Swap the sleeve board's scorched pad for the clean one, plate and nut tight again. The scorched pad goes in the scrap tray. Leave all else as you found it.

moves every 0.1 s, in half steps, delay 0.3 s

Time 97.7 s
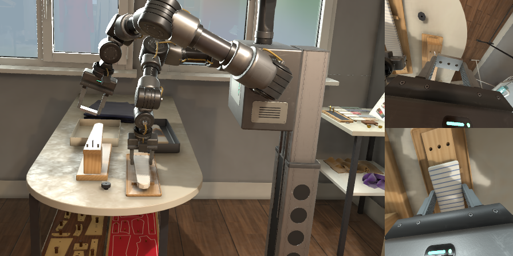C515 R456646668495594534599500514061e463541690 L415586624467594509406468487057e475505572

R500474500499498498500
R499456498496482493500
R501444497494464487500e501442521
R501432497491450482500e502426531
R501424497489442481500
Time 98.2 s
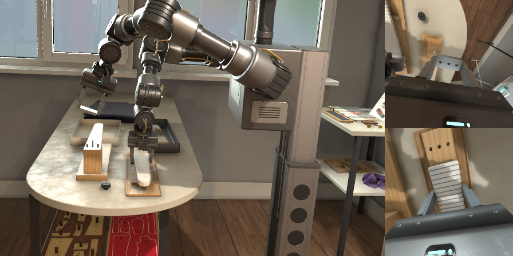C515 R456642668495594533598499518061e463537692 L415586624467594509406468487057e475505572

R498420497489438481500
R498422497489438481500
R498422497488440484500
R498420497486438485500
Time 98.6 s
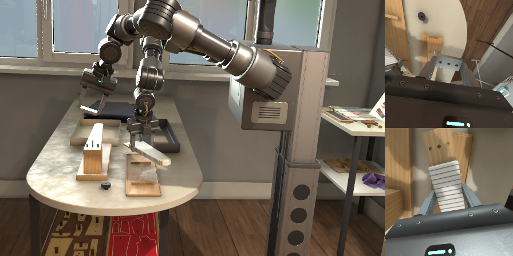C515 R456628667496597525583490555061e464523698 L415586624467594509406468487057e475505572

R495420496487438487500
R493420497488436488500e524434539
R491420496487436489500e526436540
R489422497486436492500e528440542
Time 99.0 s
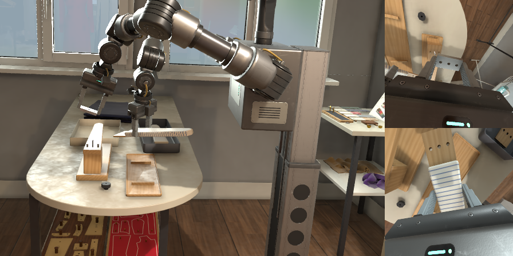C515 R456612666497599515551489585061e466509707 L415586624467594509406468487057e475505572

R486422497486436492500
R485422498485436495500
R479424496486436497500
R473426498486436499500
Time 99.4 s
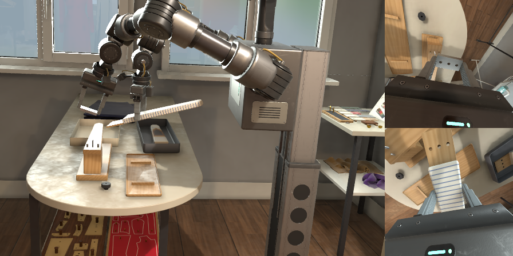C515 R453596666499600505508495600061e472497715 L415586624467594509406468487057e475505572

R461434498487436501500
R448446499487436501500
R436474499486436504500
R430502500484436505500e492512498
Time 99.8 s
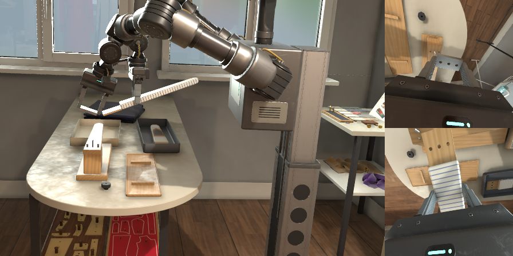C515 R448582665500600495465505593061e477490722 L415586625467594509406468487057e475505572

R434534500485436507500
R447552497485436509500e471544506
R463566497484438512500e464558517
R473572498484438512500e462566525
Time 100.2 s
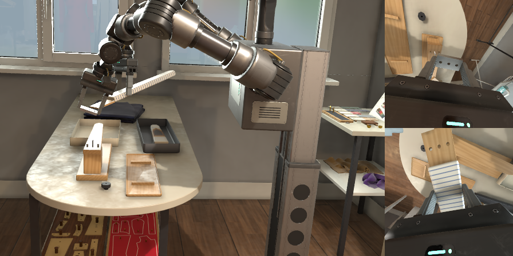C515 R435581665502599485428512568061e476492722 L415586624467594509406468487057e475505572

R483576499484438512500e466566525
R487576498485438514500e470568527
R492574498484440516500e474566527
R496568498486446515500
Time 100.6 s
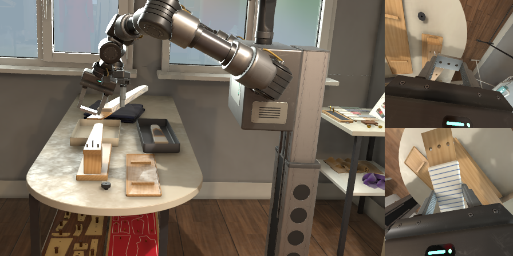C515 R429595664504597475405511530061e469504726 L415586625467594509406468487057e475505572

R499558498488460512500
R502544499493476509500e487538510
R502524499496490505500
R502510499499496503500
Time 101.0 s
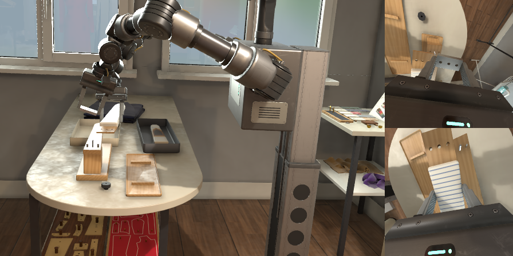C515 R428609664505594467400503492061e464515730 L415586625467594509406468487057e475505572

R500500500
hold
hold
hold
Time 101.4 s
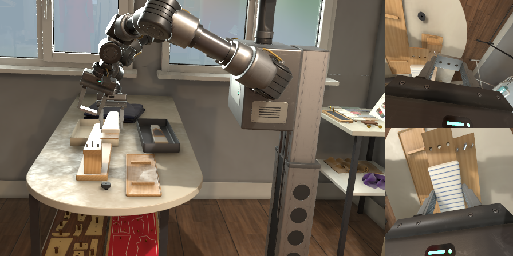C515 R428612664504594466401500487061e463518731 L415586625467594509406468487057e475505572

R483500499
R463502497
R446502493
R441502491
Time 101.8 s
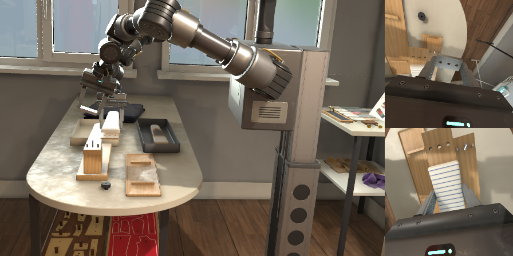C515 R427612664504594466401500487061e463519731 L415586625467594509406468487057e475505572

R446502493e491528466
R460502496
R478500499
R491498501
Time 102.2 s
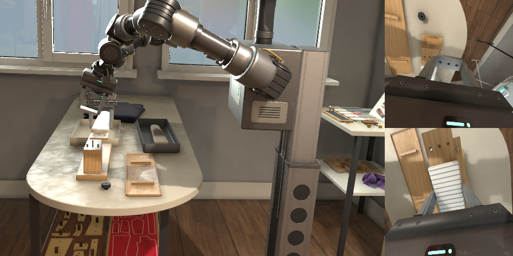C515 R416613662505594466401500487061e461523723 L415586624467594509406468487057e475505572

hold
hold
hold
R500500500
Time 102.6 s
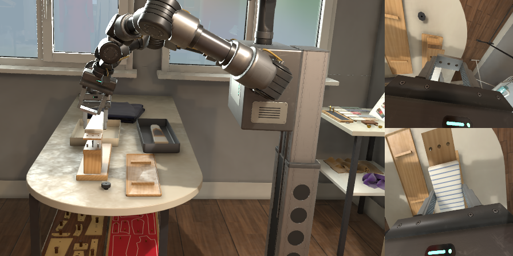C515 R413613662504594466401500487061e461525721 L415586625467594509406468487057e475505572

R500502500
R500506500
R500510500
R500512500
R501510502
R502506503
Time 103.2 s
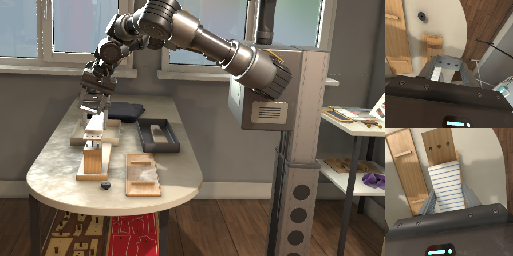C515 R413614662504594466401500487061e461526721 L415586625467594509406468487057e475505572

R502506503
R501508502
R500510500
R500512500
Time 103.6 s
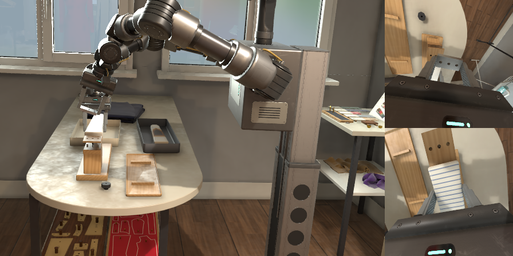C515 R413616662504594466401500487061e460527721 L415586624467594509406468487057e475505572

R500512500
R500512500
R500510500
R502510499
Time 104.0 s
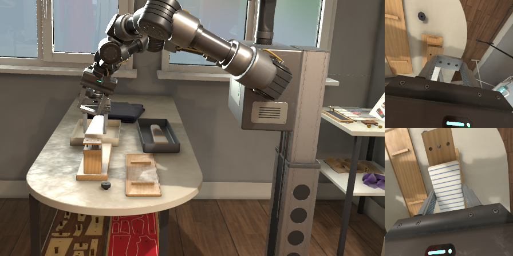C515 R413618662504594466401500487061e460528721 L415586624467594509406468487057e475505572

R502510499
R500512500
R500510500
hold
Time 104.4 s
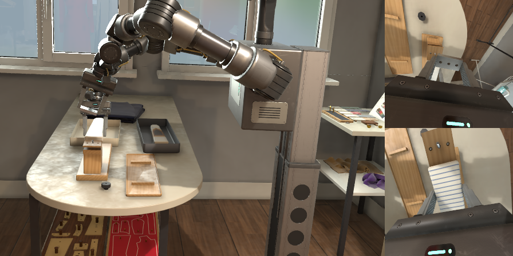C515 R413620662504594466401500487061e460530721 L415586625467594509406468487057e475505572

hold
R500498500
hold
hold
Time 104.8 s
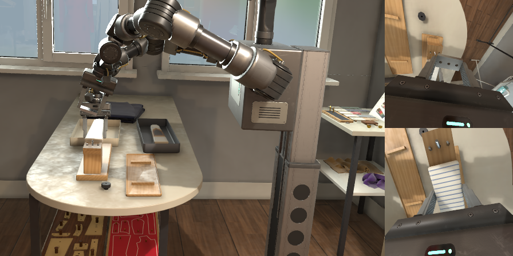C515 R413622662504594466401500487061e460531720 L415586625467594509406468487057e475505572

hold
R500500500500500500518
hold
hold
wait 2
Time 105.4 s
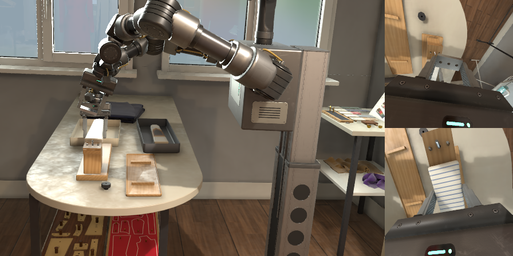C515 R413622662504594466401500487069e460531720 L415586625467594509406468487057e475505572

hold
R502494499
R502482499
R500466500 L500506504501500497500
R501450502 L501520518499500491500
R506442513504502507500 L502540534500500484500
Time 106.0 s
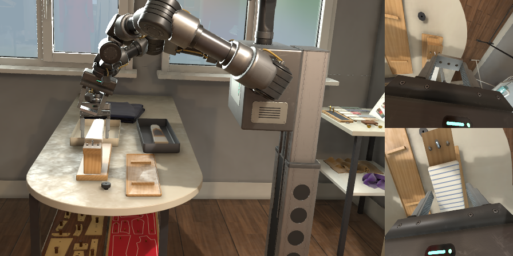C515 R413621662505594466401500487079e460530720 L415586625467594509406468487057e475505572

R514442543513504518500 L502562550501502474500
R525446576522504529500 L501574556502502468500
R534454596525506534500e533430583 L503578552502502468500
R539464600526506536500e535446582 L503572540501502474500
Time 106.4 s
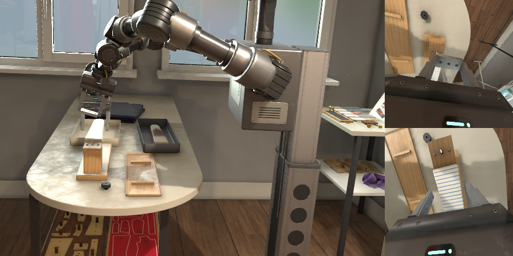C515 R413611663501595468401497488079e462520725 L415592629474596509404476487057e472510580

R536470595524504532500 L504560523500500481500
R531476582521504527500 L503542512500500488500
R525482562516504518500 L501520502
R519488540511502510500
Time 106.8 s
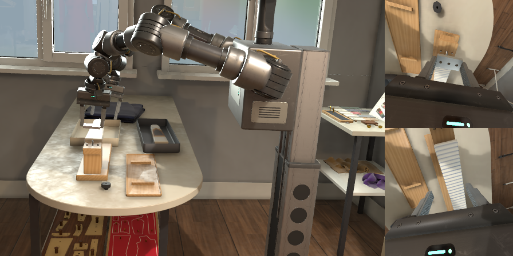C515 R420603682478596484403476490079e469508740 L415607638495599510401496488057e467523595

R510494520
hold
hold
hold
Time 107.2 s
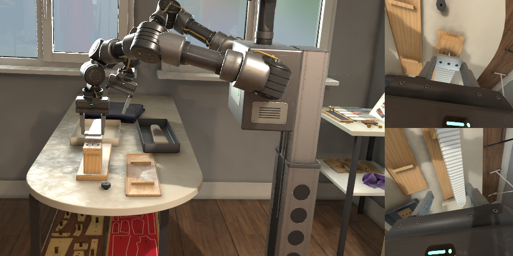C515 R424600693466594493407466489079e472504745 L416611639498600510401500488057e467525597

hold
L500502500
L500508500
L500512500
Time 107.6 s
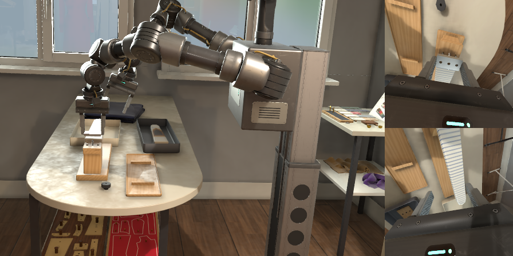C515 R424600693467594494407466489079e473504745 L415611639498600510401500488057e467525597

L500512500
L500512500
L502512499
L502512499
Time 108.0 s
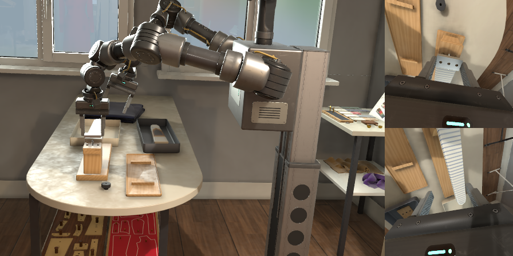C515 R424600694467594494407466489079e473504745 L415613639498600510401500488057e467526597

L500512500
L500512500
L500512500
L500512500
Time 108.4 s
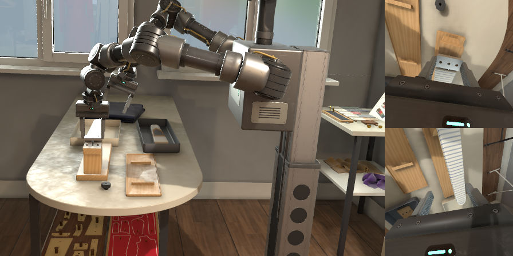C515 R424600693467594494407466489079e473504745 L415615639498600510401499488057e466528597

L500512500
L501512502
L501512502
L500512500
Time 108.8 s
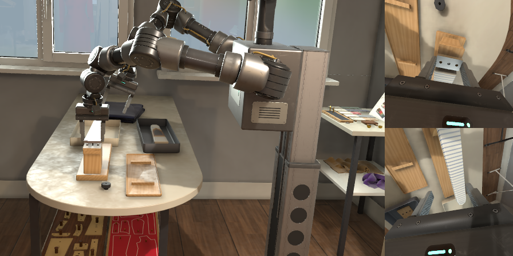C515 R424600693467594494407466489079e473504745 L415618639498600510401500488057e466529597

L500512500
L500510500
L501506502
hold
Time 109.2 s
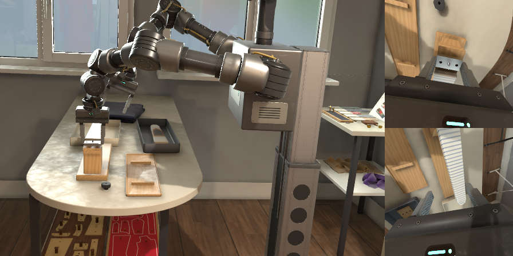C515 R424600693467594494407466489079e473504745 L415620639498600510401499488057e466531597

hold
L500500500
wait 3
L500500500500500500515
hold
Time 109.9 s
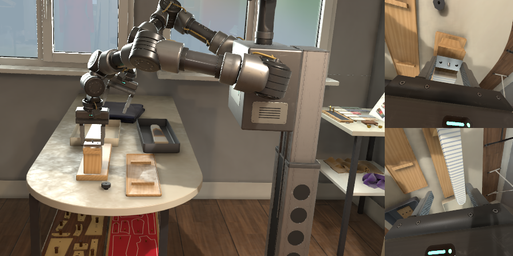C515 R424600693467594494407466489079e473504745 L415620639498600510401499488057e466531597

hold
hold
L500494500
L500470500
L507452491499496498492
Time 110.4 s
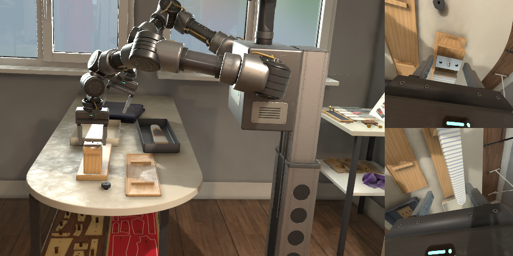C515 R424600694467594494407466489079e473504745 L415620639498600510401499488072e466531597

L531462455496480498500
L555498418495462496483
L565536395492452495500
L564570396492448495497e503534393
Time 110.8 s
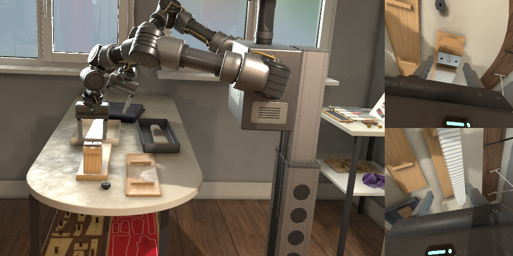C515 R424600694467594494407466489079e473504745 L417614636499600508401500483066e466527593

L550598423492450495500e500558430
L535610449493454497500e497570460
L519596477495468499500
L509570488495480499500
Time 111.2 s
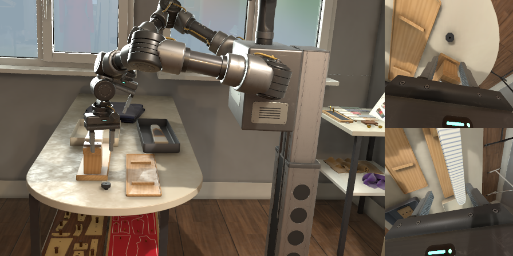C515 R424599693467594494407466489079e473504745 L429626617499600503413501451052e467532572

L502536496497490499500
L502514499
hold
hold
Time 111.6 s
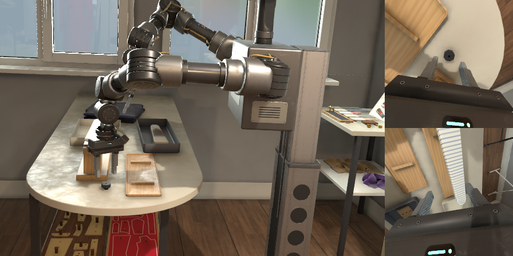C515 R424600694467594494407466489079e473504745 L432641613500600500422500437052e466543571

L500502500500502500492
L502520499
L503540498
L503548498
L502540499
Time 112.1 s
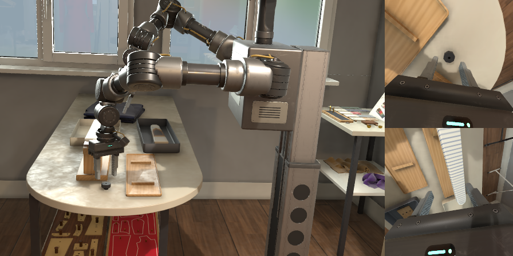C515 R424600693467594494407466489079e473504745 L432641614500600500422500437048e466544571

L500524500
L500510500
hold
L500500500500500500475
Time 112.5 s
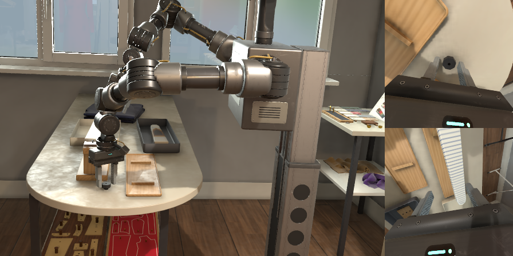C515 R424600693467594494407466489079e473504745 L432650613500600500422500437044e466550572

hold
hold
hold
hold
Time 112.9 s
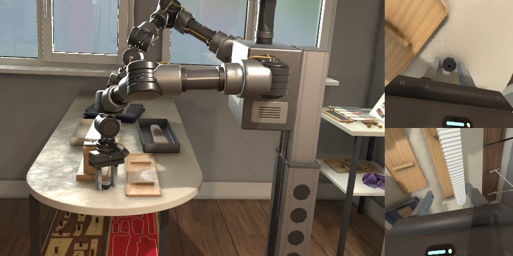C515 R424600693467594494407466489079e473504745 L432650613500600500422500437033e466550572

hold
L500468500500490500500
L499432503500476500500
L495394508501458502500e503432486
L490374515500446500500
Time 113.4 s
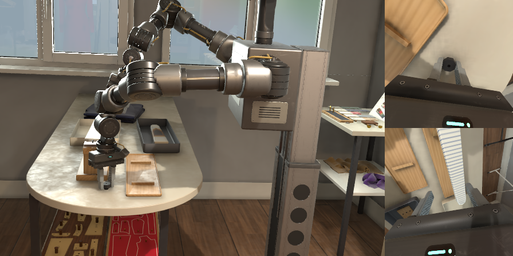C515 R424600693467594494407466489079e473504745 L432650613500600500422500437029e466550572

L480364533500438500500e503412528
L468370552499436498500e504406565
L450400579499436498500e502426608
L435432598500436500500
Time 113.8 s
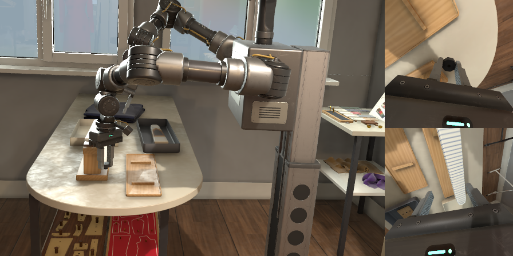C515 R424600693467594494407466489079e473504745 L431629615499600500445500417029e466539570

L437474596500448500500
L450506577500462500500
L470520544501480502500
L488518514
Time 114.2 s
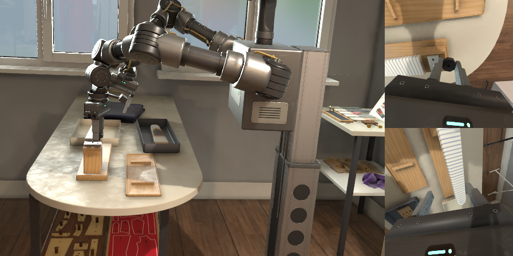C515 R424600694467594494407466489079e473504745 L419611633500600500489500401029e467527596

hold
L501504497500500500500
hold
L501502502
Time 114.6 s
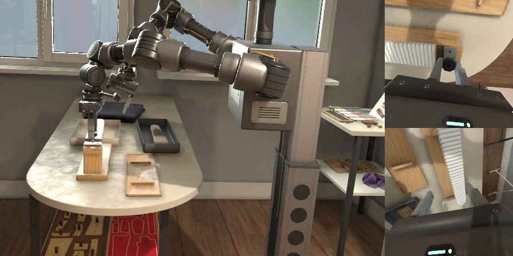C515 R424600693467594494407466489079e473504745 L415614639499600500498500400029e467531606

hold
L501502497
L502504499
L502508499
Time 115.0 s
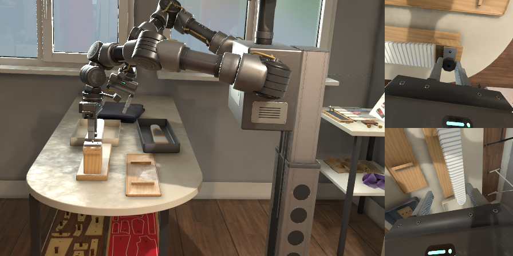C515 R424600694467594494407466489079e473504745 L415614639500600500498500400029e467532607

L501510502
L501510502
L500508500
L500508500
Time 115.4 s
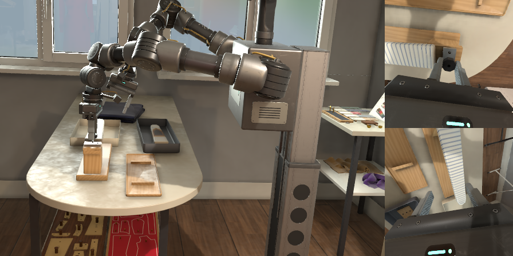C515 R424600693467594494407466489079e473504745 L415615639500600500498500400029e467533606

L500510500
hold
hold
hold
